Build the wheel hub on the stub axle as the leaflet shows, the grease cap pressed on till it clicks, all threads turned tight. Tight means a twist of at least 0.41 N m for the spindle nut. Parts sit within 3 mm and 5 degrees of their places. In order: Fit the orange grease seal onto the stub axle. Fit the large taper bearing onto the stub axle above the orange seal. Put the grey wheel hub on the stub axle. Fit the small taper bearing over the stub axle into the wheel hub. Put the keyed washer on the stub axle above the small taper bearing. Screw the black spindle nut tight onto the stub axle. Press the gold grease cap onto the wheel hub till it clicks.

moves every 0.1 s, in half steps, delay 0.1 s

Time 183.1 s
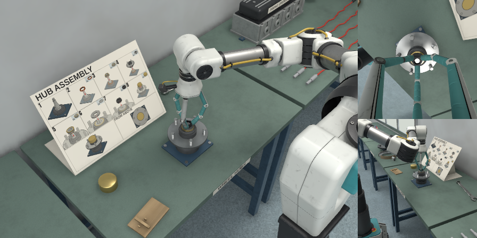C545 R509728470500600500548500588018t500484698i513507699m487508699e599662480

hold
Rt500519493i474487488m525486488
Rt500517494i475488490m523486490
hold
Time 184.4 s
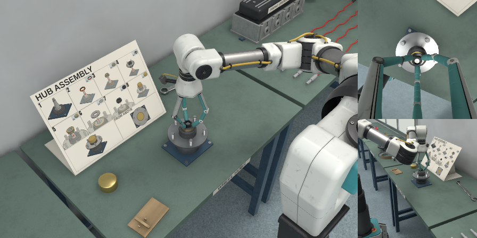C545 R509728470500600500570500571026t500480699i516509699m483510699e599664479

Ri503502500m498501500
Rt500499501m498501500
R500496496500474500500t500499501
R500496496500428500500e505478511
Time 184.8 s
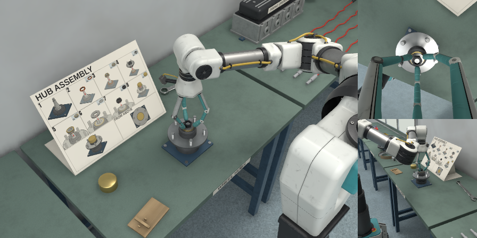C545 R509728470500600500569500573032t500478699i519511699m480511699e599664479

R500496498500384500500t500499500
R500498498500356500500
R500498498500346500500
R500498496500342500500e504464516
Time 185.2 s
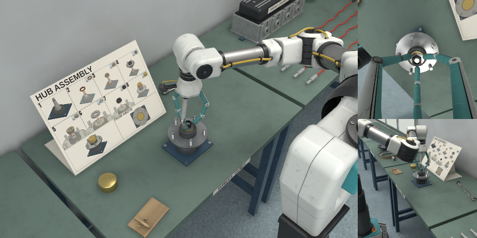C545 R509728470500600500507500600033t500477699i519511699m480511699e599659481

R500496496500342500500
R500498496500342500500
R500498496500342500500
R500498498500342500500e503468512
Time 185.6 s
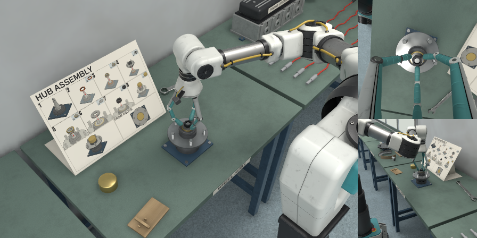C545 R509728470500600500428500569033t500477699i519511699m480511699e599654483

R500498498500340500500
R500496498500340500500
R500498496500340500500
R502498496500342500500
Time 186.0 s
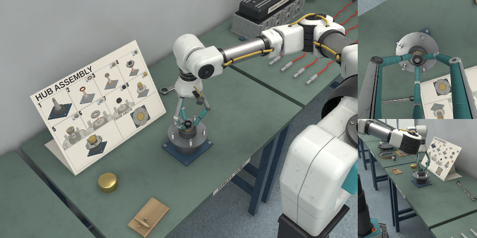C545 R509728470500600500401500489033t500477699i519511699m480511699e599650485

R500498496500342500500e501472508
R502498496502342500500
R500496498502342500500
R500498498502342500500
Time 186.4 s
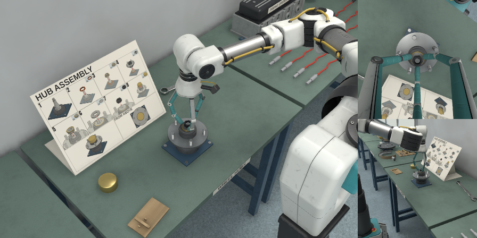C545 R509728470500600500454500411033t500477699i519511699m480511699e599646486

R500498498500342498500
R500498498500340500500e499474506
R500498496500340500500
R500496498500340500500
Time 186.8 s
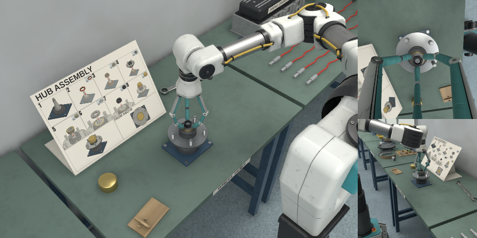C545 R509728470500600500528500404033t500477699i519511699m480511699e598642487

R502498496500342500500
R500496498502342500500
R502498498502368500500e500480504
R500496498502414500500
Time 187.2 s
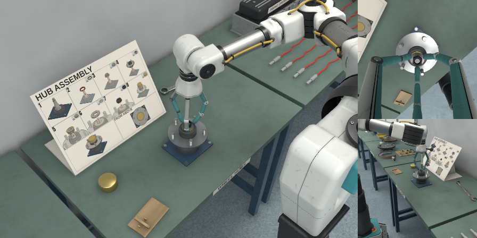C545 R509728470500600500593500464033t500477699i519511699m480511699e597639487

R500496496500458500500
R500498496
hold
hold
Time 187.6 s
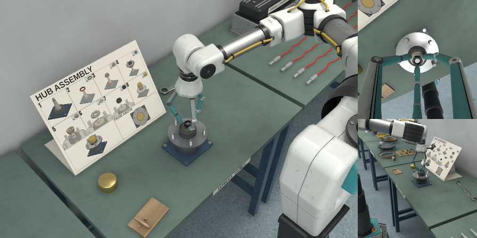C545 R509728470500600500597500475033t500477699i519511699m480511699e597638488

Rt500503500i498498500m502499500
Rt500505500i496497500m504498500
Rt500505500m504498500
Rt500505500i496498500m504498500
Rt500505500i496498500m504498500
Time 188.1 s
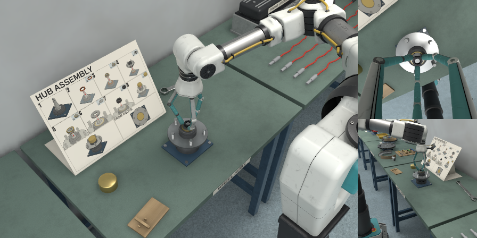C545 R509728470500600500597500475023t500483700i515509700m484509700e597638488

Rt500501500i495498500m504497500
Rt500506498i492496497m508496497
Rt500516494i480488491m520488491
Rt500526489i469482484m532482484
Rt500527488i467481483m533481483
R502496498500508500500t500526489
R502496496500548500500
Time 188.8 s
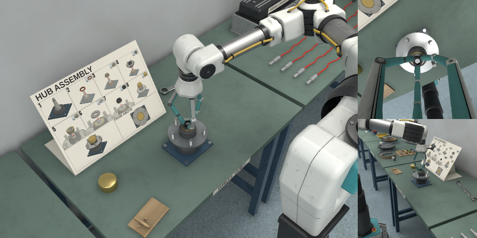C545 R509728470500600500597500474018t500486698i513508699m486508699e597638488

R502496496500596500500
R502496496500634500500
R502496496500650500500e508518497
R500496496500656500500
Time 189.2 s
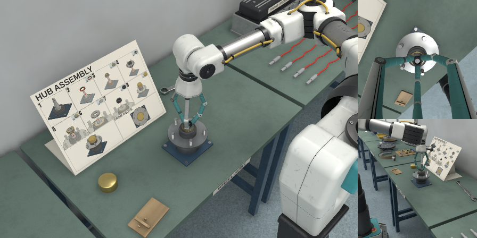C545 R509728470500600500565500424018t500485698i513507699m487508699e598641487

R500496496500658500500
R500496496500658500500
R500496496500658500500
R500496496502658500500e506520495
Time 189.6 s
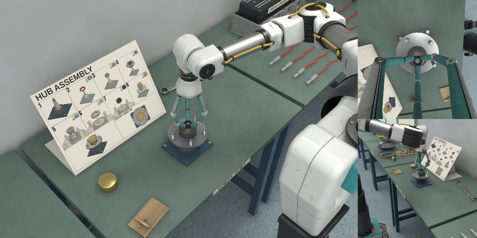C545 R509728470500600500485500401018t500485698i513507699m487509699e598644486

R500496496502660500500
R500496496502660500500t500525490m532479483
R498496498500660500500
R498496498500658500500e505522493
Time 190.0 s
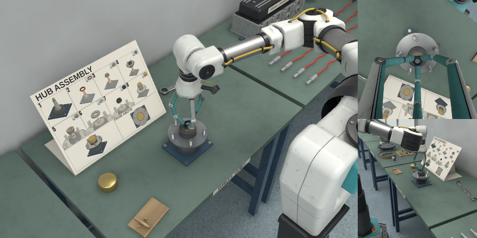C545 R509728470500600500414500449018t500485698i513507699m487508699e599648485

R498496498500658500500
R500496498500658500500i466482482
R500496498502658502500
R500496498502660500500e507524493
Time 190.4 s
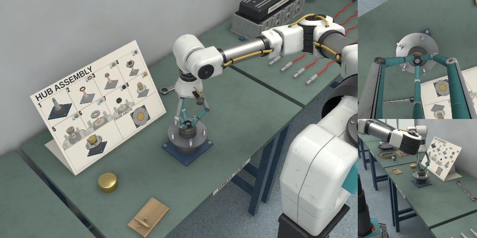C545 R509728470500600500405500532018t500485698i513507699m487508699e599652484

R500496498502660500500
R500496500500660500500
R500496500500658500500
R500496500500658502500
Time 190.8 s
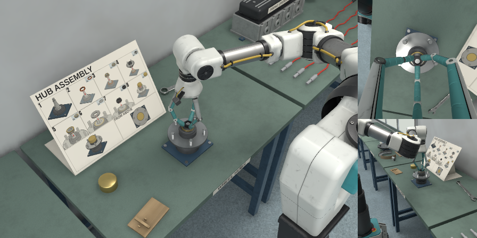C545 R509728470500600500464500593018t500485698i513507699m487508699e599657482

R500496498500658500500e505528487
R502496498500660500500
R502496498500652500500
R502496498502610500500
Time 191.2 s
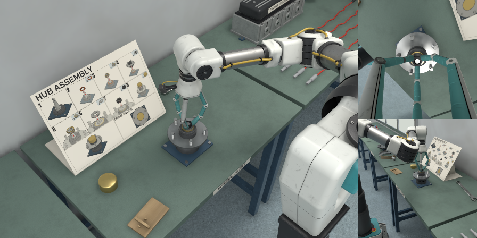C545 R509728470500600500548500588018t500485698i513507699m486508699e600662480

R502496498502562500500
hold
R502496498500508500500
hold
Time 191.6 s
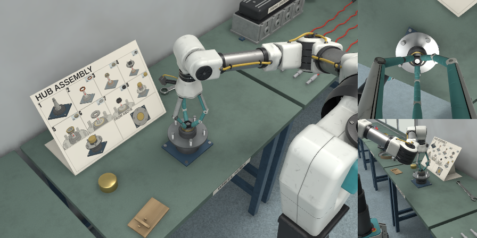C545 R509728470500600500570500572018t500485698i513507699m486508699e600664479

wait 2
Rt500513496i483491493m517489493
Rt500499500i500500501m500500501
Ri501500500m499500500
Rt500499500i501501500m499501500
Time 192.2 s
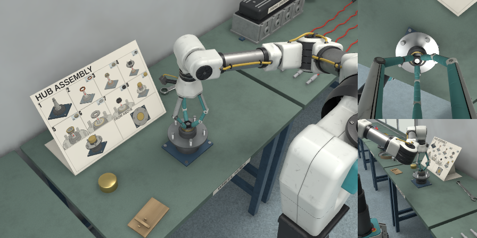C545 R509728470500600500570500571022t500482699i515507700m485508700e600664479

Rt500499499i501501499m499501499
Rt500499499i501502499m498502499
Rt500497500i502502500m497502500
Rt500498500
R500498496500474500500i503501500
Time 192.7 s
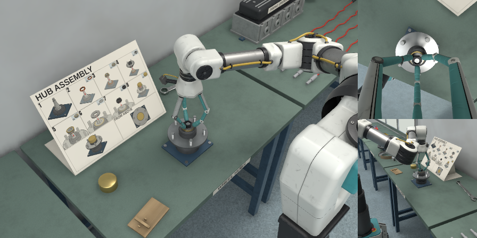C545 R509728470500600500570500571028t500479698i517510699m482510699e600664479

R498498496500428500500t500499500i502501500m499501500e501478512
R498498496500382500500t500499501i502501500m499501500
R500498498500356500500t500499501
R500496498500346500500t500499501
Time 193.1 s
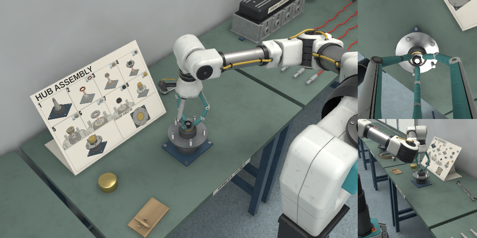C545 R509728470500600500527500596032t500478699i519511699m481511699e600660481

R500496496500342500500
R500498496500342500500e502466514
R500498496500342500500
R500498498500342500500
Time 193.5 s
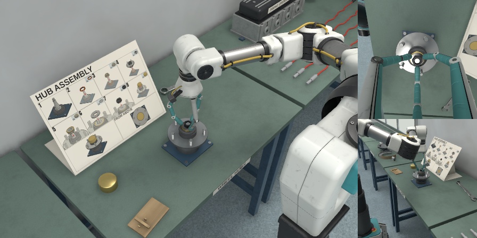C545 R509728470500600500444500583032t500477700i519511699m481511699e599655483

R500498498500342500500
R500498498500340500500e501470510
R500496498500340500500
R500498496502340500500
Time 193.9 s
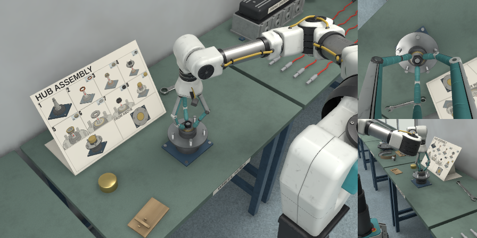C545 R509728470500600500401500510032t500477700i519511699m481511699e599651484

R502498496502342500500
R500498496500342500500e499472508
R500496496500342498500
R500496498500342500500
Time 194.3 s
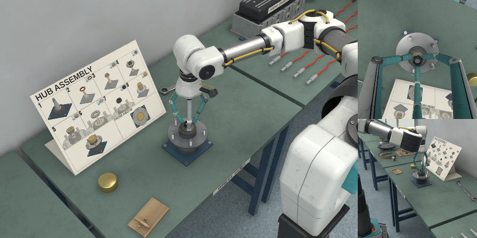C545 R509728470500600500436500423032t500477700i519511699m481511699e599647486

R500498496500342500500
R502498498500342500500e501476506
R500498498502340500500
R500498498502340500500
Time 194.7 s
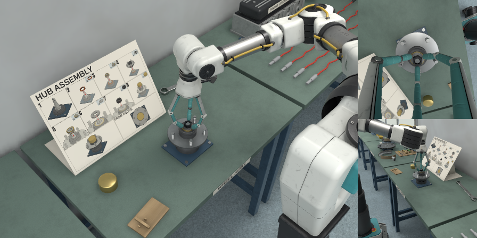C545 R509728470500600500518500402032t500477700i519511699m481511699e598643487

R500496496502340500500
R502498496500342500500e501472506
R500496498500342500500
R502498498500368500500
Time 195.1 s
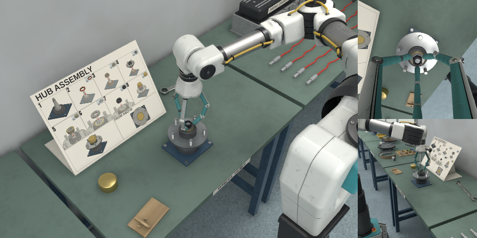C545 R509728470500600500581500441032t500477700i519511699m481511699e597639487

R500498498500414500500
hold
hold
hold
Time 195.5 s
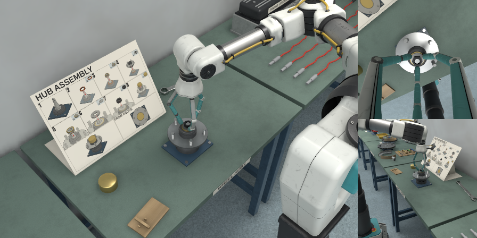C545 R509728470500600500597500475032t500477700i519511699m481511699e597638488

hold
Rt500503500i498500501m502499501
Rt500505500i496498501m504498501
Rt500505500i496498500m504497500
Rt500505500i495497500m505497500
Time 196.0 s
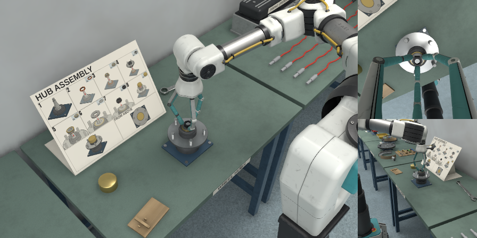C545 R509728470500600500597500475024t500482700i516509700m484509700e597638488

Rt500505500i495497500m505497500
Rt500501500i495497500m501499500
Rt500510496i488493495m513492494
Rt500520492i476486488m525485488
R500498498500508500500t500520492i476486488m526485488
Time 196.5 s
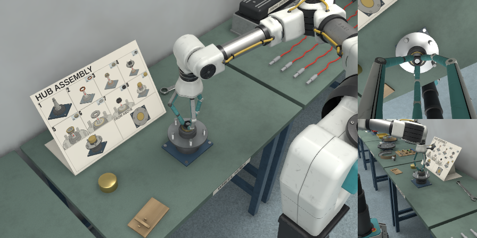C545 R509728470500600500597500475019t500484699i513508700m486508700e597638488

R500496496500548500500
R500496496500594500500
R500496496500632500500m524485489
R500496496500650500500
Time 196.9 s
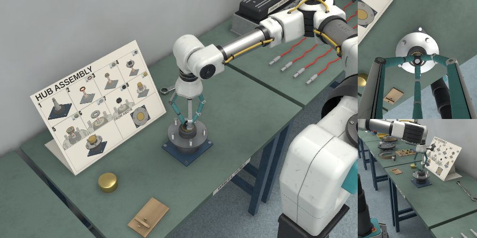C545 R509728470500600500580500440018t500485699i513507699m487508699e597640487

R500496496502656500500e506518497
R500496496500658500500
R500496496500658500500
R500496498500660500500i475487489m524484489
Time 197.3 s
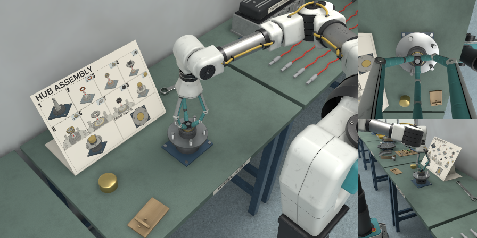C545 R509728470500600500496500400018t500485699i514507699m487508699e598643487

R500496498500660500500m523484489
R500496498500660500500e506518495
R500496498500658500500t500518494
R500496498500658500500t500520493i473486488m525483488
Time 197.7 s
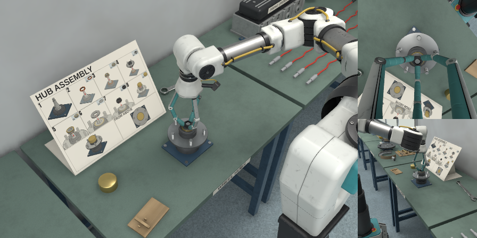C545 R509728470500600500428500431018t500485699i513508699m487508699e599647486

R498496498500658500500t500522492i470484486m528481486
R498496498500660500500t500525490i467482483m532479483
R500496498502660500500t500522492i470484486m528481486
R500496498502660500500t500525490i467483483m531480484e505526491
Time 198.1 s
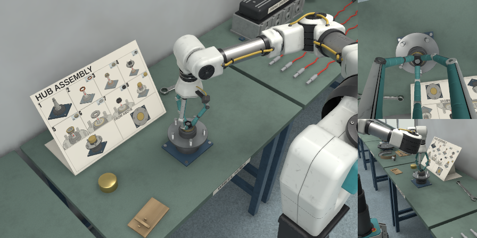C545 R509729470500600500401500511018t500485699i513507699m487508699e599651484

R500496498500658500500t500526490i465482482m532479483
R500496498500658500500m533479483
R500496498500658500500e505524491
R500496498500660500500
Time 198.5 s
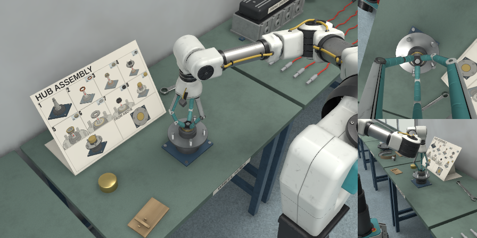C545 R509729470500600500444500583018t500485699i513508699m487508699e599656483

R500496498500660500500t500523491i469484485m529481485
R500496498500660500500t500518494i475488489m523484489
R500496498502658500500e505530487
R502496498502650500500
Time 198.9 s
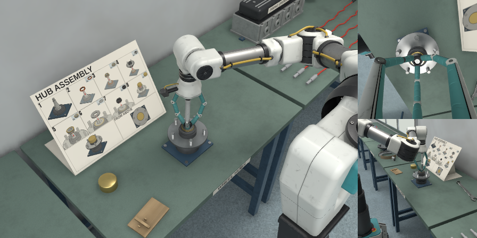C545 R509729470500600500528500596018t500485699i513508699m486508699e600661481

R502496498502610500500
hold
R502496498500526500500
Rt500520493i474486488m526484488
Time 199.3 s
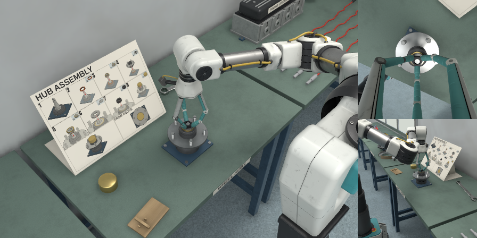C545 R509729470500600500570500572018t500484699i513508699m486507699e600664479

Rt500523491i471484485m529482486
Rt500525490i467482483m532481484
Rt500513495i483491493m517490493
Rt500500501i500500501m500500501
Rt500499500i501501500m499500500
Rt500499500i501501500m499501500
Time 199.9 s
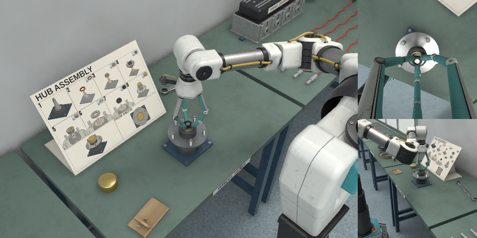C545 R509728470500600500570500571021t500483700i514508700m485508700e600664479

Rt500499499i501501499m499501499
Rt500498500i502501500m498501500
Rt500495500i504503500m496503500
Ri504503500
Rt500498500i503502500
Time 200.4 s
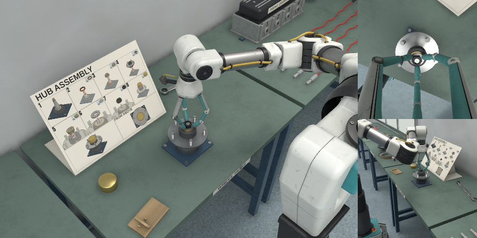C545 R509728470500600500570500571032t500477699i519511699m481511700e600664479

hold
R500498496500474500500
R500498496500426500500
R500498498500382500500e504470514
R500498498500356500500
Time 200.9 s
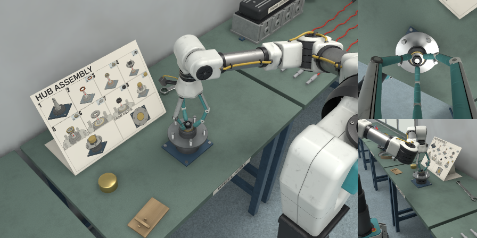C545 R509728470500600500554500584033t500477699i520512699m480511700e600662480

R498496498500346500500
R500498496500342500500
R500498496500342500500e502466514
R500498498500342500500
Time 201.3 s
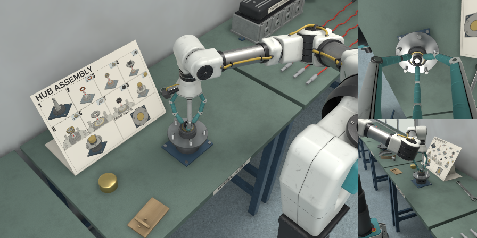C545 R509729470500600500473500596033t500477699i520512699m480511700e600657482

R500496498500342500500
R500496498500340500500
R500498496500340500500
R500496496500340500500e499470510
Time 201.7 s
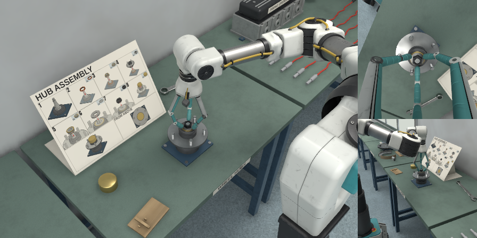C545 R509728470500600500409500541033t500477699i520512699m480511700e599652484

R500498496500342500500
R500496498502342500500
R500498496500342500500
R502498496502340500500e499472508
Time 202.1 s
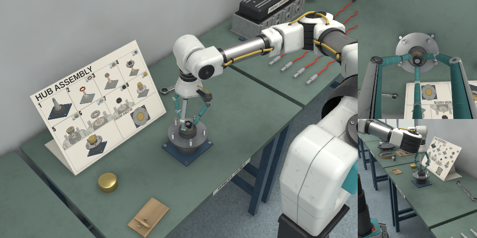C545 R509728470500600500410500457033t500477699i520512699m480511700e599648485

R500498496500340500500
R500498498500340500500
R500498498500342500500
R502498498502342500500e501474506
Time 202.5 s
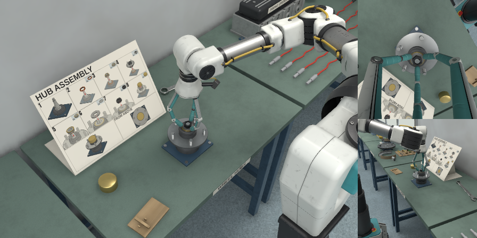C545 R509728470500600500476500403033t500477699i520512699m480511700e598644486

R502496498502342500500
R500496498502342500500
R500498498500342500500
R500498498500340498500
